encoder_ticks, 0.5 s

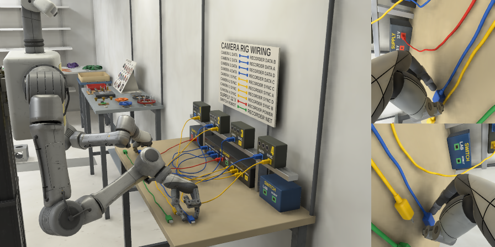R joints -3 23 -25 117 -29 -85 15, 482 -377 17, -2 -64 -77, 100 -2 -1, 13, tips 15 30 135, 17 71 136, 7 47 80, -11 44 71. L joints 7 27 -39 116 -24 -98 23, 495 316 18, -5 64 -76, -100 1 7, 13, tips 15 -30 134, 17 -72 135, 7 -47 80, -11 -43 71. Torso joints 821. Base. Camera 57 -1441 652, 35 90 -27, 93 -36 0
2012,2312,1764,3380,1717,1078,2218,13,15,30,135,17,71,136,7,47,80,-11,44,71,2123,2361,1604,3366,1774,936,2315,13,15,-30,134,17,-72,135,7,-47,80,-11,-43,71,821,0,0,2048

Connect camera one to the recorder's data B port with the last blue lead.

2010,2312,1764,3377,1716,1083,2220,6,16,36,135,16,65,136,7,47,80,-11,44,72,2121,2361,1603,3365,1772,941,2318,7,16,-35,134,17,-68,135,7,-47,80,-11,-43,71,821,0,0,2048
